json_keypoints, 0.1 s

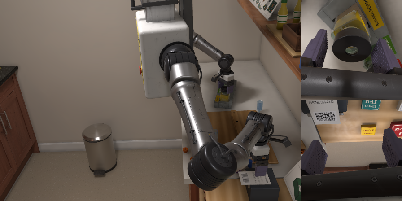R 280 -350 1067, 0 0 -100, 0 -100 0, 94. L 401 438 957, 0 0 -100, -37 93 0, 74. Base. Camera -105 -1217 1861, 3 87 -49, 99 -8 -8
{"right": {"points": [280.2, -349.8, 1186.5, 280.1, -292.9, 1066.5, 280.4, -406.9, 1066.6]}, "left": {"points": [400.9, 437.9, 1076.7, 383.4, 481.8, 956.7, 418.5, 394.1, 956.7]}, "base": [0.0, 0.0, 0.000]}

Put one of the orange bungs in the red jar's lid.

{"right": {"points": [280.2, -349.9, 1186.5, 280.1, -293.0, 1066.5, 280.3, -407.0, 1066.6]}, "left": {"points": [400.9, 437.3, 1089.2, 383.6, 481.1, 969.2, 418.6, 393.4, 969.3]}}
